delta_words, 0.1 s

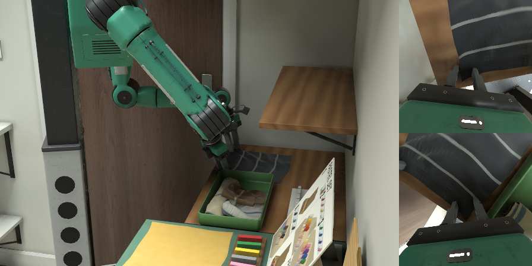R 79 811 1787, 32 93 18, 48 1 -88, 39. L 130 809 1985, 24 97 -9, -60 7 -80, 33. Base. Camera 1629, 0 35 94, 100 1 0

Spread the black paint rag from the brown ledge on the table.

R right 0 tipaway 0 open 1 L right 0 tipaway 0 open 3 B500500500
